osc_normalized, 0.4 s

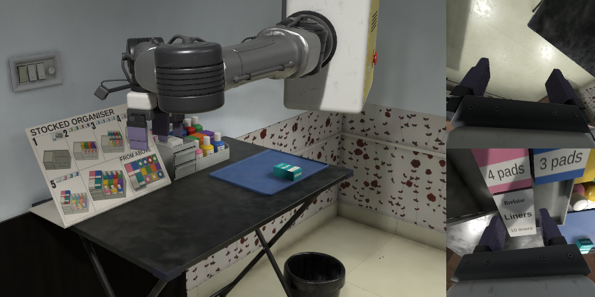R 572 -285 899, 0 1 -100, -39 -92 0, 58. L 331 342 1109, 0 0 -100, 0 -100 0, 94. Base. Camera -176 1343 1467, 31 -89 -33, -95 -32 -1

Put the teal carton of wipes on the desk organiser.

[-0.449, -0.120, 0.070, 0.000, 0.000, 0.000, -0.26, 0.000, 0.000, 0.000, 0.000, 0.000, 0.000, -1.00, 0.000, 0.000, 0.000]
